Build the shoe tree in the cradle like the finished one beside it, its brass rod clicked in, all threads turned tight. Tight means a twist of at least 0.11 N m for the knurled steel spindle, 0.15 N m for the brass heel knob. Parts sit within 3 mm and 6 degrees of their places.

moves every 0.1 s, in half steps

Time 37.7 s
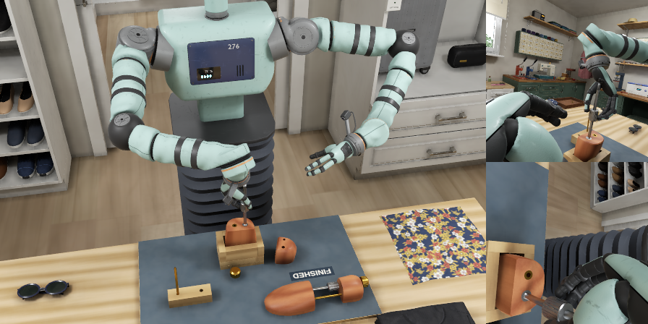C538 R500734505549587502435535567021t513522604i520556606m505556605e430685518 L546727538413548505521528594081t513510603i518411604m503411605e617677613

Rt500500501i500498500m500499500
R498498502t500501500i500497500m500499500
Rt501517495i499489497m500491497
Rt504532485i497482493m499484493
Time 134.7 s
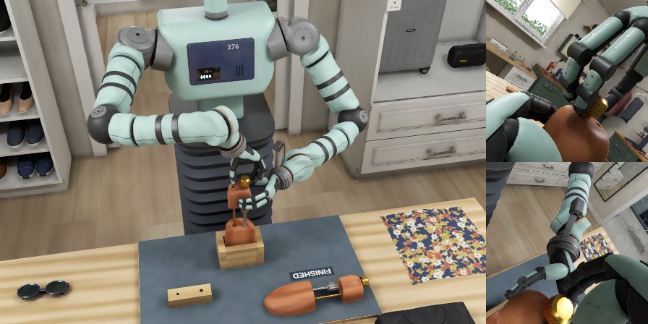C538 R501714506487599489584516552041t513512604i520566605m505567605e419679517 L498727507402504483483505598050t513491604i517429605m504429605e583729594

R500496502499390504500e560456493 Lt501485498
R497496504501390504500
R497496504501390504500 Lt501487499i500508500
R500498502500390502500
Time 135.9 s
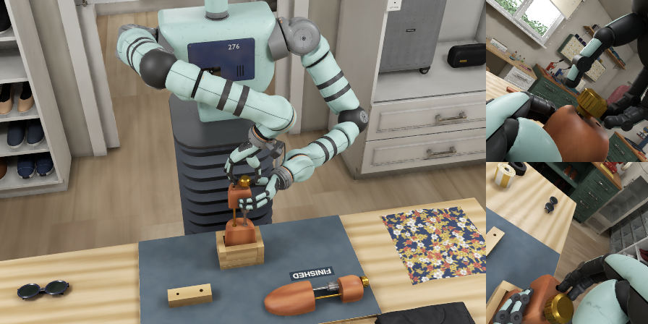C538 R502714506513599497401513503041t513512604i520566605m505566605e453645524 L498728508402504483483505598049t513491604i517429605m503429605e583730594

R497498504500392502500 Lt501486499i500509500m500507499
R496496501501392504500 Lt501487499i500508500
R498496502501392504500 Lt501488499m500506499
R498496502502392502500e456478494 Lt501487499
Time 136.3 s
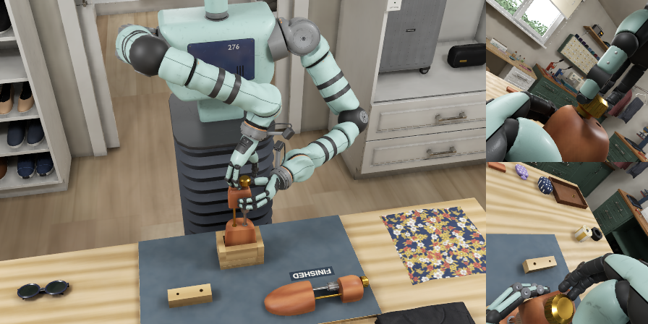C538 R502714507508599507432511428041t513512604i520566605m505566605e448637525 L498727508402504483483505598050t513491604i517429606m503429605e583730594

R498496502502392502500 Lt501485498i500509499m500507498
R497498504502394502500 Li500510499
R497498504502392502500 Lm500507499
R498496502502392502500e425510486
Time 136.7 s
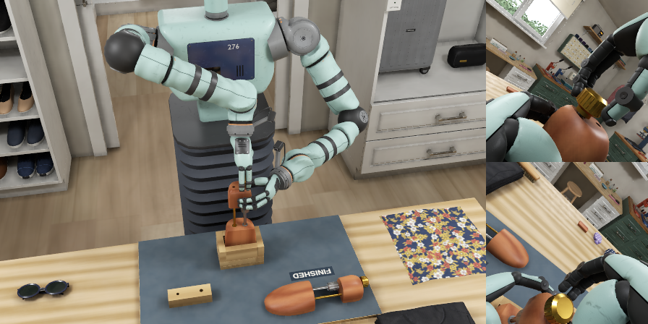C538 R501714507497599511509511401041t513512604i520566605m505566605e435634523 L498727508402504483483505598050t513491604i518429605m503429605e583730594

R498496502502404502500 Lt501486499i500508500
R498498502502420500500
R498498502500446500500 Lt501488499m500506499
R498498502500478500500 Lt501487499
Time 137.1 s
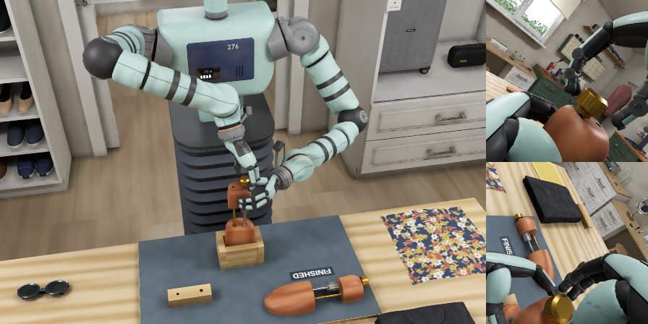C538 R501714507491599508556512418041t513512604i520566605m505566605e424637521 L498727507402504483483505598050t513491604i518429606m503429605e583729594

Lt501486499i500509499m500507499
Lt501485498i500510499
hold
Li500509499
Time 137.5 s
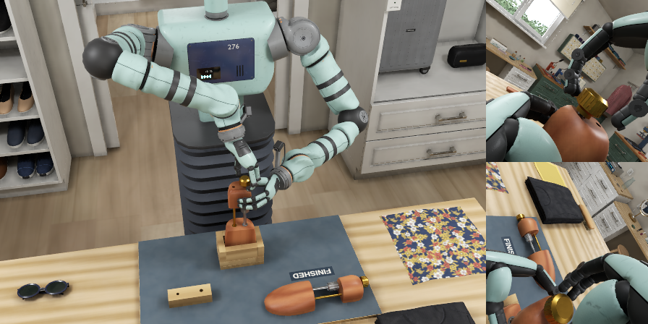C538 R501714507491599508557512419041t513512604i520566605m505566605e423637521 L498727508402504483483505598050t512491604i518429605m503429605e583729594

Rt500506500i500495500m501495500 Lt501486499i500508500
R499494504t500512500i500489500m501489500 Lt501487499
R499494504500500502500t500508500i500492500m500491500 Lt501488499i499507500m501506499
Rt500510498m500496499
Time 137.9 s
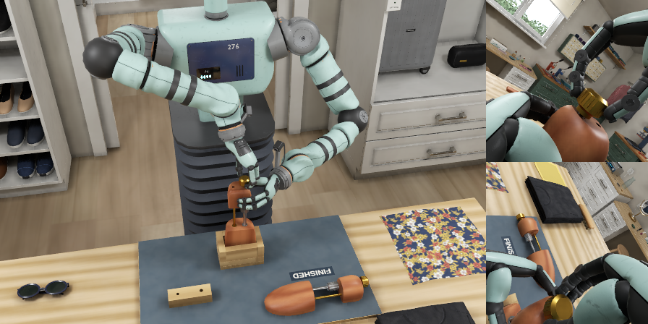C538 R501714507490599508557513419024t513521604i520558605m505559605e424637522 L498727507402504483483505598050t512492604i517429606m504429605e583729594

Rt502522492i499491497m499491496 Lt501486499i500509499
Rt504534484i498484495m499484493 Lm500507499
Rt504534482i498482493m499482492 Lt502485499
Rt503529487i498483495m500484494 Lt502486499
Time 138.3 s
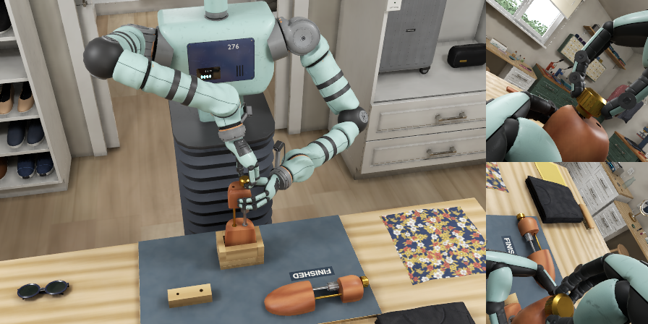C538 R501714507490599508557512419019t513525603i520557604m505558604e424637522 L498727507402504483483505598050t512491604i518429605m504429605e583729594

R500496502500514500500t502524490i498486496m500486495 Li499508500
R500496502500542498500t502523491m500487495
R498496502498570498500t502522492i498489497m500489496 Lt502487499m500506499
R498496502498594498500i498488497m500488496
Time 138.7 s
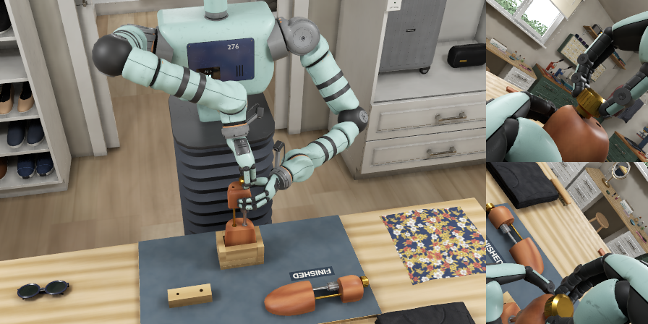C538 R501714507495599511521512403020t513524604i520557605m505558604e429635522 L498727507402504483483505598050t513491604i517429606m504429605e583729594

R500496502496606497500t503523491 Lt501485498i500510499m500507499
R499498504496608497500t503524490i498488496 Lt501484498
R497496504498610498500t503522492i498489497m500489496
R497496504498610498500 Lt501485498
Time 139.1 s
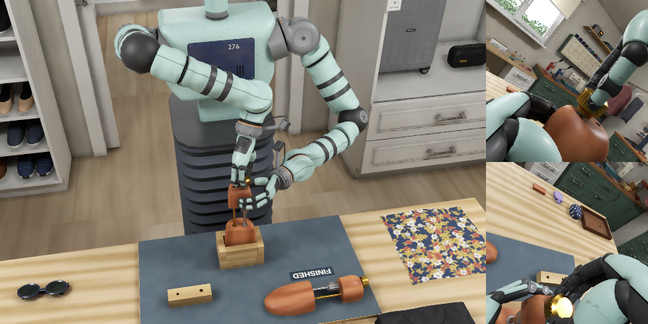C538 R502714507506599508442511419020t512524604i520556605m505558605e444635524 L498727508402504483483505598050t513491604i517429605m503429605e583729594

R497498504496608497500t503520493i498490497 Lt501486499i500509500
R497498506496610497500m499489496 Lt501487499i500508500
R497498506499610496500t503519493m499490496e527540497 Lm500506499
R497498504499608496500
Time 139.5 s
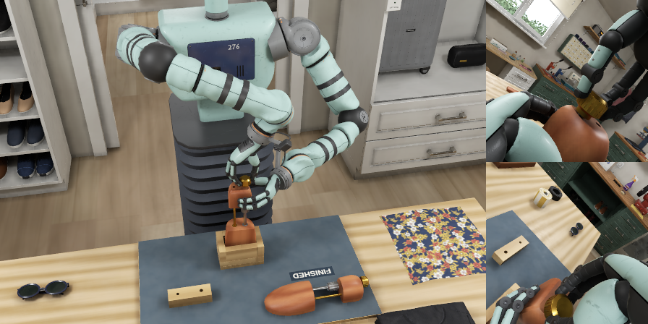C538 R502714506512599498401512491020t513524604i520557605m505557605e453642525 L498727508402504483483505598050t513492604i517429606m503429605e583730594

R497498504499608496500t502520493 Lt501485498i500509499m500507499
R497496504497608495500t502522492i498488496m500489496
R497496504496608497500
R497498504499608496500t502523491i498487496m500488495 Lt501486499
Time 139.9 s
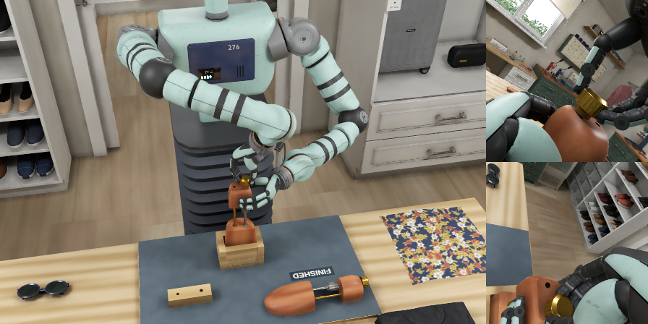C538 R502714506509599488421514559020t513525604i520557605m505558605e452650522 L498727507402504483483505598050t513492604i517429605m503429605e583730594

R497498504497608495500e456556476
R495498503496608497500t501516495i499490497m500491497 Lt501488499i500507500m500506499
R495498503499610496500t501515495i499491497m501492497 Li500506500
R497498504499610496500 Lm501505499
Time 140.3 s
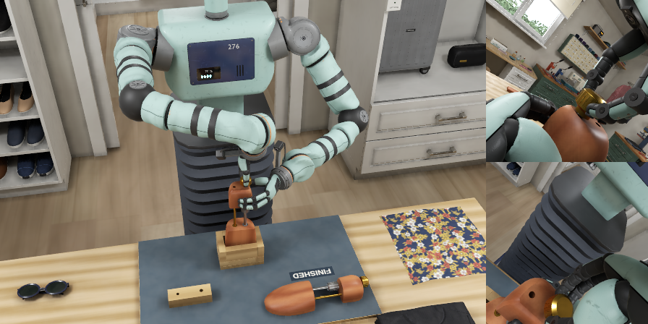C538 R502714506498599483502517599020t513524604i520557605m505558605e440663517 L498727508402504483483505598050t512492604i517429605m503429605e583729594

R498498502496610497500t502518494i499490497m500491496 Li500507500
R498498502496608497500t502522492i498488497m499489496 Lt501487499m500506499
R498498502499610496500t503525490i498487496m499487495 Li500509500
R498498502499610496500t503526490i498487496e440558507 Lt502486499
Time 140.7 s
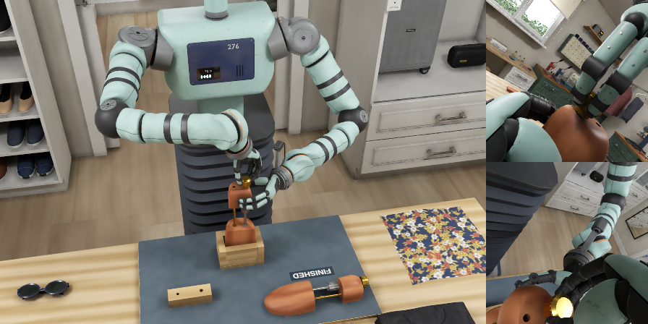C538 R501714506487598487575518563020t513524604i520556605m505557605e424674516 L498727508402504483483505598050t512491604i518429606m503429605e583729594

R498498502499610496500t503527489i498485495m500486495
R500498502499610496500 Lt502485498i500510499m500507499
R500498502499600496500t502526490i498486496 Lt502484498m500508499
R499496504498582498500t502525491i498487496m500488496
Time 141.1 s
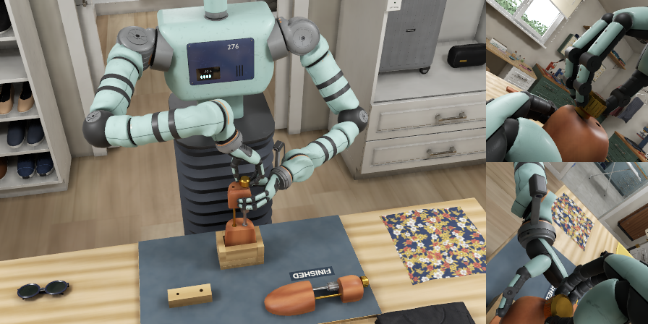C538 R501714507484599497598515491020t513524604i520556605m505557605e415683519 L498727508402504483483505598049t513491604i518429605m503429605e583729594

R499496504500554498500t502523491i498488496m500489496 Lt502485498
R500498502500524498500t502521493i498489497m500489496 Lt502486499i499509500m500507500
Rt502517495i498491498m500491497 Lt501487499
Rt502512497i499494499m500494498 Lt501488499i500508499
Li500508499
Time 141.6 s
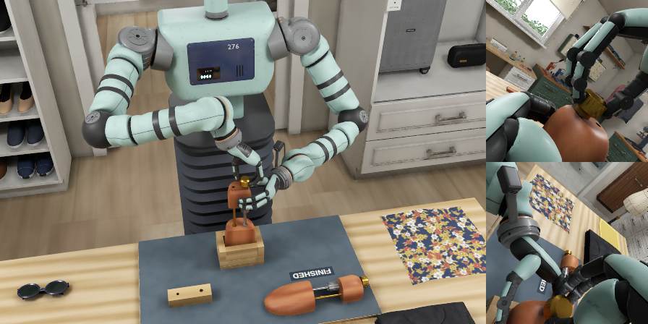C538 R501714507485599500596514474021t513523604i520556605m505557605e414684519 L498727508402504483483505598050t513491604i517429605m503429606e583729594

Rt501506498i499497499m500497499 Lt501486499i500509500m501507499
Rt500501500i500500499m500499500 Lt501487499i500508500
Rt500499500i500501500m500501500 Lt501488499m500506499
Rt500499500i500502500m500502500 Lt501487499
Rt500499500i500502500m500502500 Lt502486499i500509499m500507499
Rt500498500i500503500m500503500
Rt500491500i500508500m500508500
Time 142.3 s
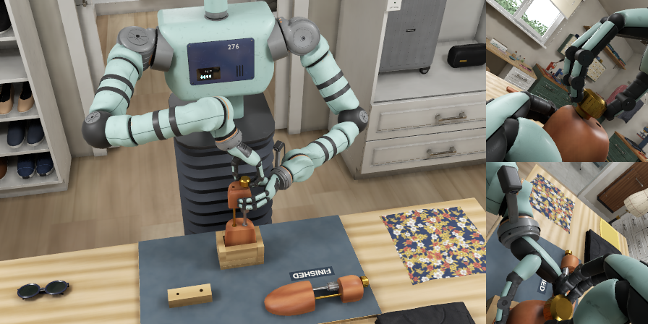C538 R501714507485599500596514474026t513520605i520559605m505560605e414684519 L498727507402504483483505598050t513492604i518429605m503429605e583729594

Rm500507500
Rt500494500m500504500 Lt501487499i499508500m500506499
Lt501488499i499507500
hold
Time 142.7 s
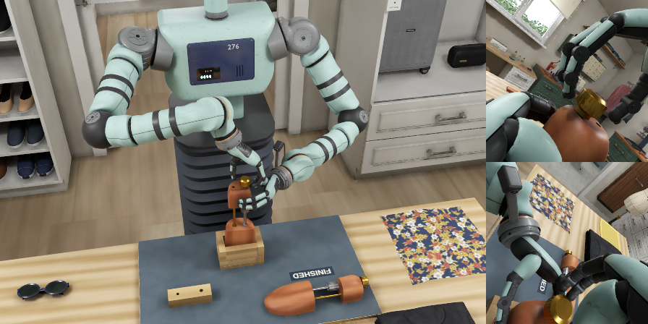C538 R501714507485599500596514474040t512513605i520566605m505566605e414684519 L498727507402504483483505598050t513492604i517429605m503429605e583729594

Lt501487499
R497496504500486502500 Lt501486499i500509500m500507499
R497496504502458502500 Lt501485499
R499498504502430502500 Li500510499
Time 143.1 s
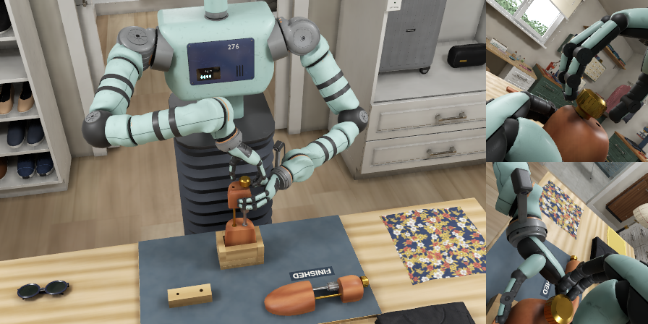C538 R501714507484599498598516489041t512512605i520566605m505566605e415683519 L498727508402504483483505598050t513491604i517429606m503429605e583729594

R499498504502408502500 Lt501485498
R500496502504394503500 Lt501484498
R500496502501390504500
R499496504502390502500 Lt501485499
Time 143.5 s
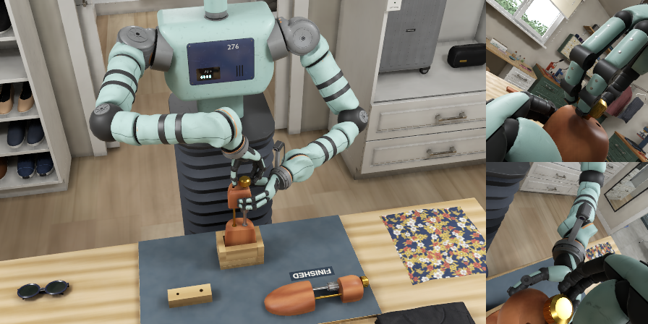C538 R501714506487598488577518561041t512512605i520566605m505566605e422676517 L498727507402504483483505598049t513491604i517429605m503429605e583729594

R499496504502390502500 Lt501486499i500508500
R497498504502390502500 Lt501487499
R497496504501390504500
R498496502501390504500 Lt501484498i500510499
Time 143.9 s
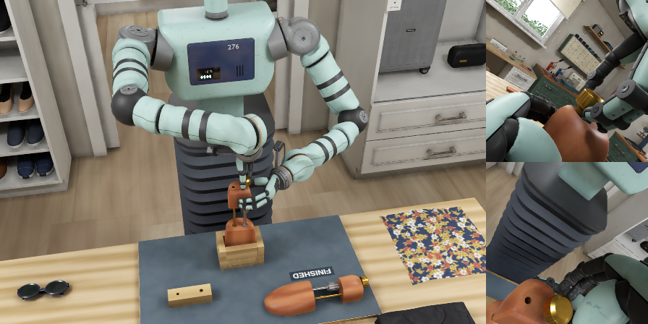C538 R501714506497599484505517598041t512512605i520566605m505566605e438663517 L498727507402504483483505598050t513491605i517429606m503429605e583730594

R498496502502390502500 Lt501482498i500511499m501508499
R497496504500390502500
R497498504500390502500 Lt502483498i500510499
R498498502501390504500e541462522 Lt502485498i500509499m500507498
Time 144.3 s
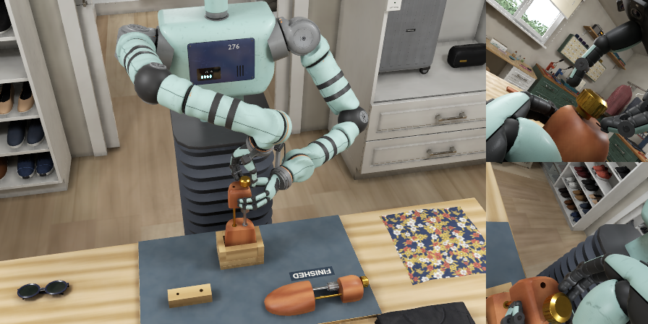C538 R502714506508599487430515569041t512512605i520566605m505566605e451652522 L498727508402504483483505598049t512491605i518430606m504429605e583730594

R496496501501390504500 Lt502486499m500507499
R496496501502390502500 Lt501487499i500508500m500506499
R496496501502390502500
R497498504501392504500
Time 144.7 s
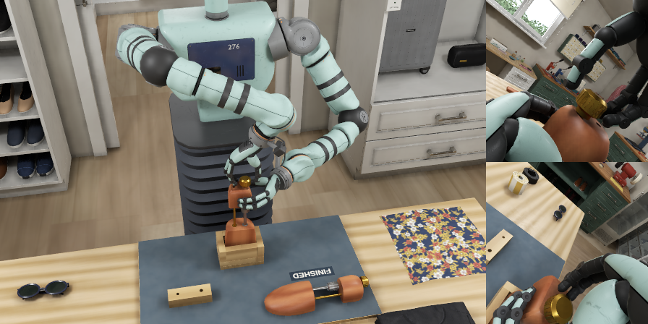C538 R502714506512599498401512492041t512512605i520566605m505566605e453643525 L498727508402504483483505598050t513492605i518429606m504429605e583730594

R497498504501392504500 Lt501485498i499509499m500507499
R498496502504392503500e464476496 Lt502483498i499511499m500508499
R498496502504392503500 Lt502482498
R498498502502392502500 Lt502483498i500510499
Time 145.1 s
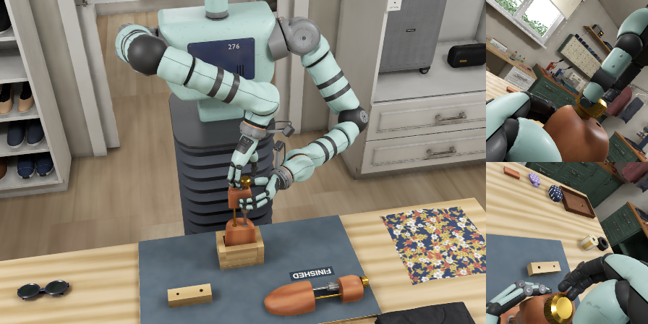C538 R502714507507599507432510428041t512512605i520566605m505566605e446636525 L498727508402504483483505598049t512491604i517429605m504429605e583729594

R498496502502394502500 Lt502485498i500509499m500507499
R497496504504394503500 Lt502486499
R498498502504392503500 Lt501487499i500508500m500506499
R498498502502402502500
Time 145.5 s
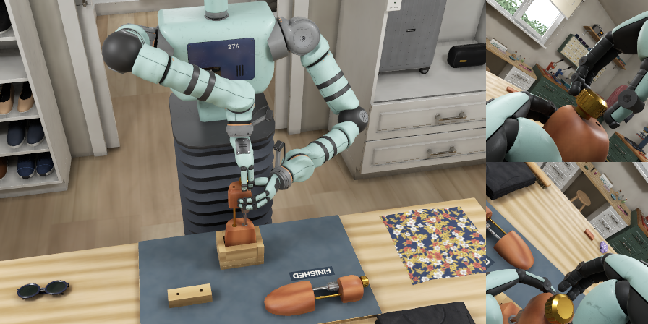C538 R502714507495599511519511402041t512512605i520566605m505566605e432634523 L498727508402504483483505598050t513491605i517429605m503429605e583729594

R496496501502420500500 Lt501488499i500507500
R498496502502448500500 Li500508500
R500498502500478500500 Lt501486499m500507499
R500498502e492510497 Lt501485498i500509499
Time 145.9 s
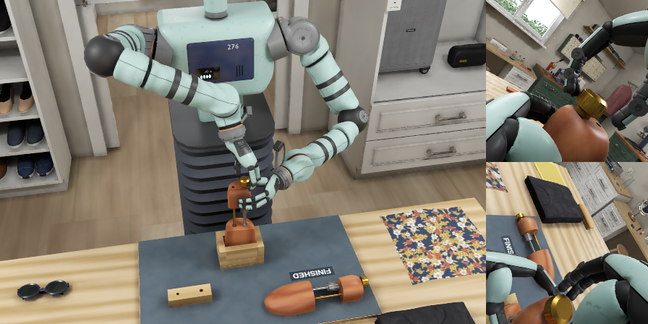C538 R501714507490599508557512419041t512512605i520566605m505566605e425636522 L498727507402504483483505598050t513491605i518429606m503429605e583729594

Lt501484498i500510499
hold
hold
Rt500506500i500495500m500494500 Lt502487499i500508500
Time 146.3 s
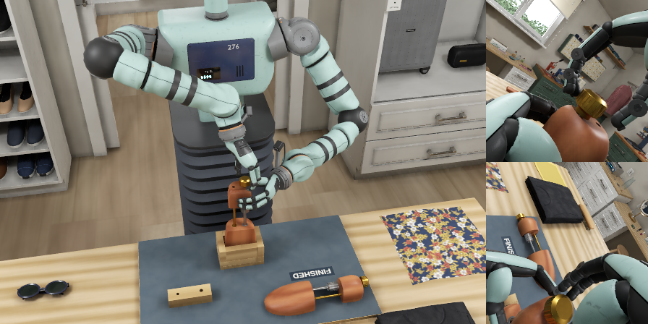C538 R501714507490599508557512419041t512512605i520566605m505566605e424637522 L498727508402504483483505598049t513491604i518429605m503429605e583730594

Rt500512500i500489500m500489500 Lm500506499
Rt501506499i500498500m500498499 Lt501488499
Rt502518495i499492498m500492497 Lt501487499
Rt500502500i500497500m500499500 Lt501485498i499510499m500507499
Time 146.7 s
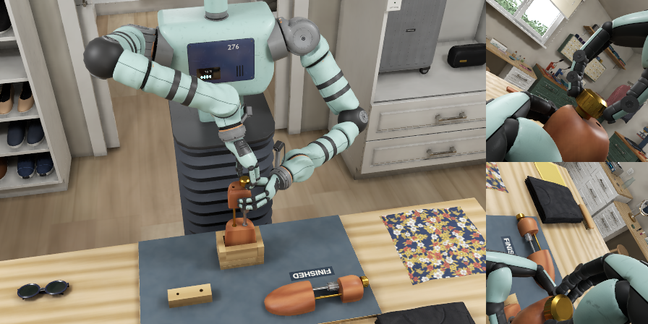C538 R501714507490599508557512419026t513521604i520560605m505560605e424637522 L498727507402504483483505598050t513491604i518429606m503429605e583730594

Rt500496501m500501501
Rt501510498i499496500m500495499
R498498502500504500500t503528489i498489496m499487495
R497498504500528500500t503530487i498486495m499486494 Lt501486499i500509500
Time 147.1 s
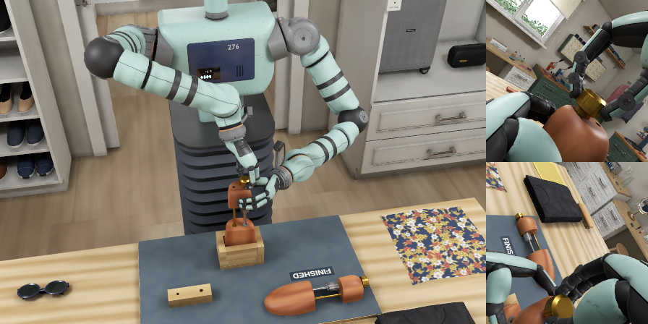C538 R501714507490599508553512416020t514524604i520557605m505558604e424637522 L498727507402504483483505598050t513491604i517429605m503429605e583730594

R497498504500556498500t502524490i498488496m500489495 Lt501487499i500508500
R498496502498582498500t502525490i498487496m500486495 Lt501488499
R498496502498600498500 Lt501487499i500509499
R499498504496608497500t502527489i498486496 Lt501485499i500510499
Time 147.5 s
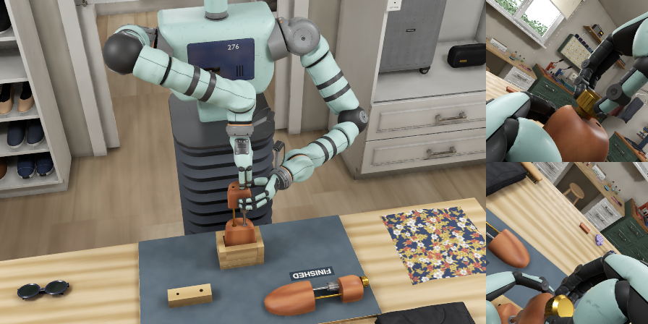C538 R501714507500599511490511401020t514524604i520556604m505557604e435635523 L498727507402504483483505598050t513492604i517429606m503429605e583730594

R497498504496610497500t502529487i498485495m500485494
R497496504499610496500t502530486 Li500509500
R497498504499608496500t502528488i498486496 Lt501486499
R497498506496608497500t502526489i498487496 Lt501485498
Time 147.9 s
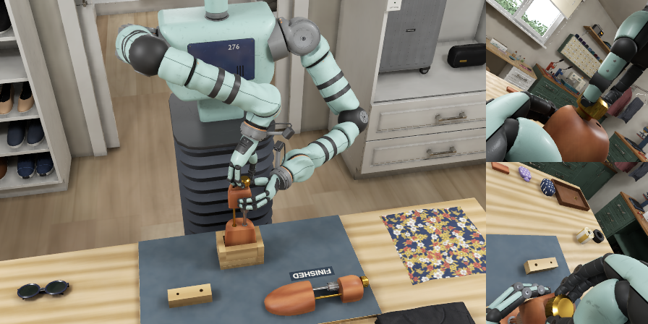C538 R502714506510599505420511442020t513524604i520556605m506558605e448637525 L498727507402504483483505598050t513492605i517429606m503429605e583730594

R497498506496610497500t503525490i498488496m499486495e535534500 Lt501483498i500510499
R497498506499608496500t502523491i498489496m499487495 Lt502481498i500512499m501508499
R497498506499608496500t502521492i498490497m499488496
R495498505497608495500t501520493m500489496 Li500511499
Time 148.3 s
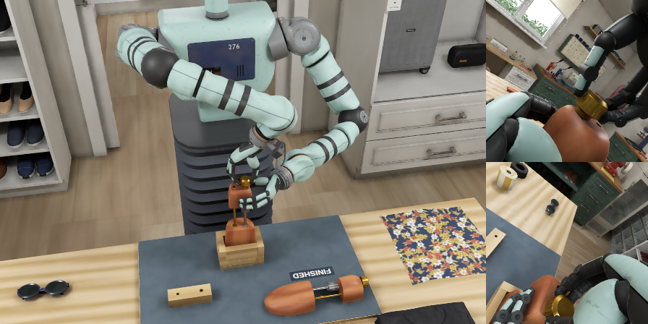C538 R502715506512599493403513522020t513524604i520556605m505558605e454645524 L498728508402504483483505598049t512492605i518430606m504430605e583729594

R497498506497608495500i498491498 Lt502482498i499510499m500507499
R497498504499608496500e475552481 Lt502483498i499509499
R497498504497606495500
R495498503497608495500 Lt502484498
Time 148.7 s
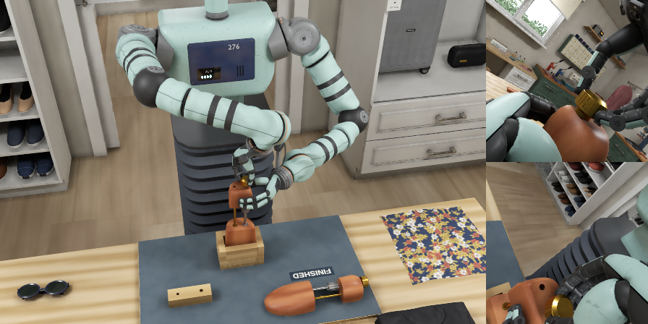C538 R502715506505599484452516586021t513524604i520557605m506558605e449655520 L498727508402504483483505598049t512492605i517430605m504430605e583730595

R498498502497608495500 Lt502485498i500508499m500506499
R498498502497608495500t501519493m499490496
R498498502497610495500t501516495i499492498m499491497 Lt502486499i500508500
R498498502499610496500t502519493i499490497m499489496e430564493 Lt501487499i500508500
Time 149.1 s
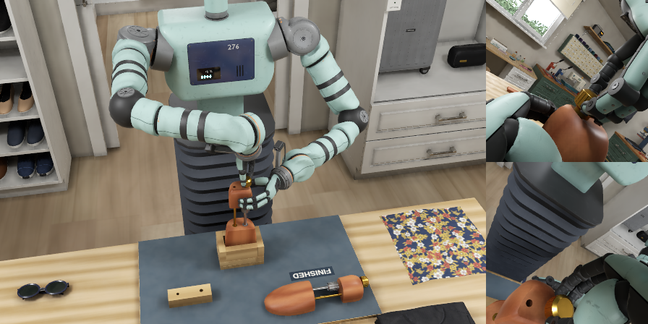C538 R501715506493598483532519593021t513524604i520557605m505558605e434667516 L498727508402504483483505598050t513491604i517429605m504429605e583729594

R498498502499610496500t502522492i498488497m500488496 Lt501489499i500507500m500506499
R498498502499610496500t502523492 Li500508500
R498498502498610498500 Lt501488499
R500498502498610498500t502522492
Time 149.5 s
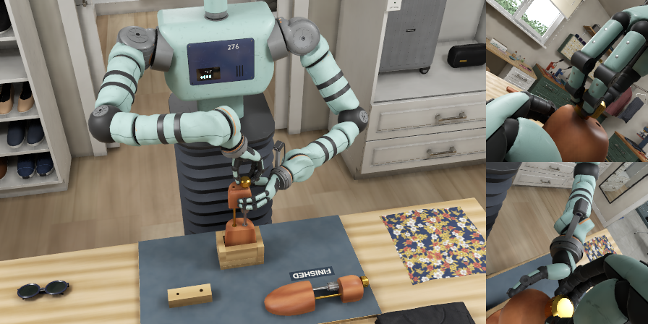C538 R501715506485598490587518546020t513524604i520556605m505558605e420678517 L498727508402504483483505598050t513491604i518429606m504429605e583729594

R500498502497608495500t502521492i499490497e466536510 Lt501486499i500510499m500507499
R500498502499592496500t501520493i499491497m499489496 Lt502485499m500508499
R500498502500570498500t501519493m499490496
R500498500500538500500t501518494i498492498
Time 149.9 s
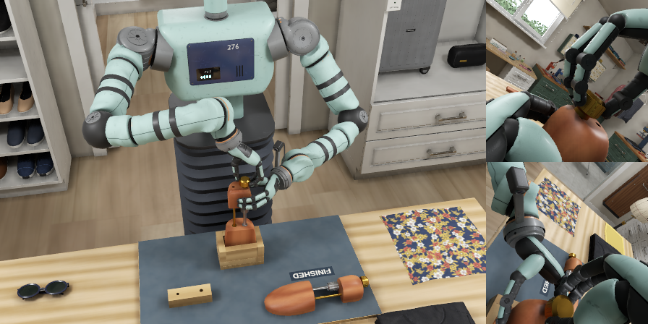C538 R501715507484599500596515477020t513524604i521556605m505557605e415684519 L498727508402504483483505598050t512491605i518429605m503429605e583730594

R500498502500512500500t501515495i498494498m500492497 Lt502486499m500507499
R498498502t501514496m500493498
Ri499495498 Lt502487499i500508500
Rt501511497i499496499m500495499
Rt500504499i500498500m500498500
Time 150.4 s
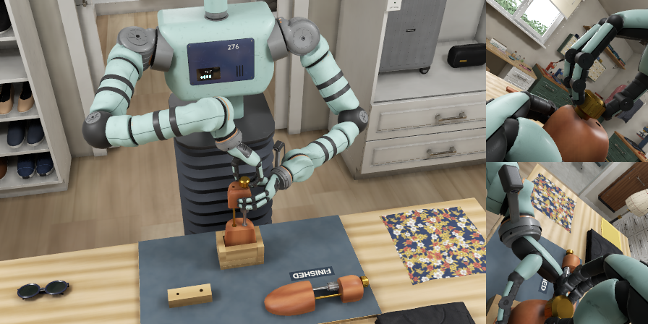C538 R501715507484599501596515475021t513523604i520556605m505557605e415684519 L498727508402504483483505598050t513491605i518429605m503429605e583730594

Rt500499500i500500501m500501500 Li499509500
Rt500499500i500501500 Lt502485498i499510499m500508499
Rt500499500i500502500m500502500 Li499511499
Rt500498500i500503500m500503500 Lt502484498i500511499
Rt500494500i500506500m500506500
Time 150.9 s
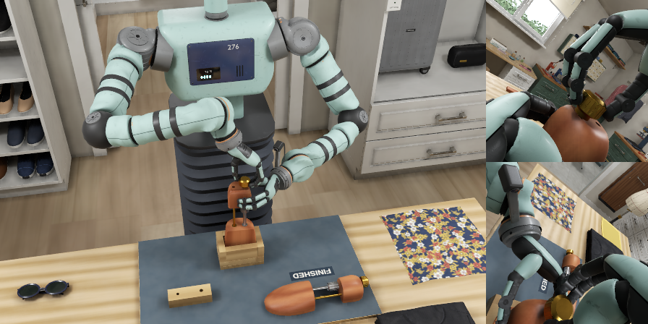C538 R501715506484599501596515475026t513520604i520559605m505560605e415684519 L498727507402504483483505598049t513491604i517429605m503429605e583730594

Rt500491500i500507500m500507500 Lt501485499i500510500
Rt500493500m500504500 Lt501486499i500509500m500507499
Lt501487499
Rt500499500 Lt501485498
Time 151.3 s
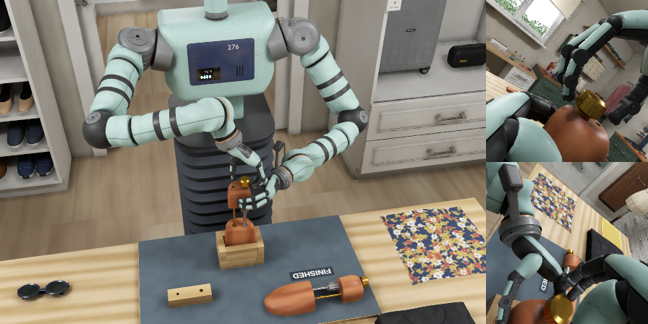C538 R501715507484599501596516475040t513513604i520565605m505566605e415684519 L498727507402504483483505598050t513491605i517429606m503429605e583730594

Lt501481498i500512499m500508499
R499496504498496500500m501501500 Lt501481497
R499496504500472500500
R497498504502444502500 Lt501483498
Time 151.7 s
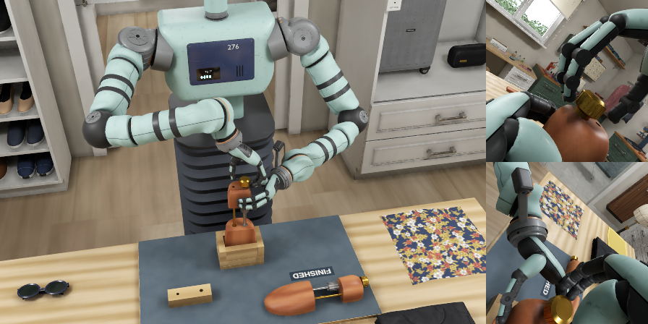C538 R501715507484599499597516484041t513512604i520566605m506566605e415683519 L498727508402504483483505598049t513491605i518429606m503429605e583730594

R498498502501418504500
R500498502501400504500 Lt501485498i499510499
R499498504504392503500 Lt501486498m500507499
R499496504504390503500 Li500509499
